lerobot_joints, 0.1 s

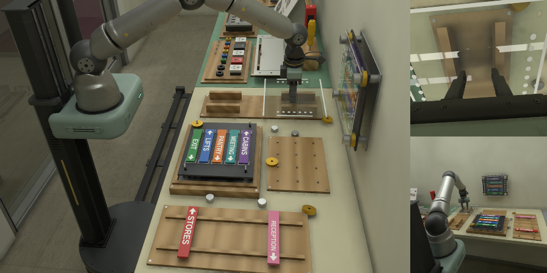R joints -13 57 -1 65 1 57 12, 691 140 48, 1 0 -100, 0 -100 0, 45. Torso joints 538. Base. Camera 606 -1113 786, -15 79 -59, 99 14 -7
{"j1.pos": -12.7, "j2.pos": 57.4, "j3.pos": -1.0, "j4.pos": 65.4, "j5.pos": 0.9, "j6.pos": 56.7, "j7.pos": 11.7, "grip.pos": 41, "t1.pos": 538.4, "forward.pos": 0.0, "left.pos": 0.0, "turn_left.pos": 0.0}

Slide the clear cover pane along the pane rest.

{"j1.pos": -12.5, "j2.pos": 55.6, "j3.pos": -1.1, "j4.pos": 69.8, "j5.pos": 0.9, "j6.pos": 54.5, "j7.pos": 11.4, "grip.pos": 41, "t1.pos": 538.0, "forward.pos": 0.0, "left.pos": -0.2, "turn_left.pos": 0.0}
